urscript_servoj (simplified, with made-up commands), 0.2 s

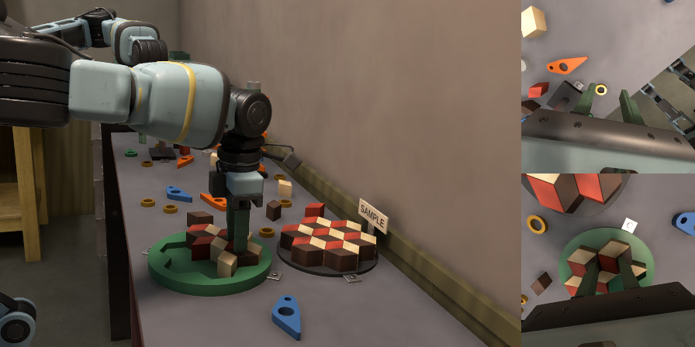R joints 140 61 -118 92 -81 79 27, 533 -417 50, 0 0 -100, 1 -100 0, 36. L joints 137 37 -105 115 100 -81 15, 454 143 86, 0 1 -100, -87 -49 -1, 43. Torso joints 354. Base. Camera 326 -1157 401, 30 91 -30, 95 -30 5
right: servoj([2.4448, 1.0697, -2.0603, 1.6075, -1.4149, 1.3736, 0.4768])
right: rq_move(171)
left: servoj([2.3996, 0.6428, -1.8292, 1.9994, 1.7470, -1.4077, 0.2576])
left: rq_move(155)
set_torso([0.354])
set_base([0.000, 0.000, 0.0000])

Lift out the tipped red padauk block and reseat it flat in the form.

right: servoj([2.4670, 1.0709, -2.0465, 1.6171, -1.4064, 1.4056, 0.4858])
right: rq_move(160)
left: servoj([2.3997, 0.6435, -1.8292, 2.0003, 1.7469, -1.4076, 0.2578])
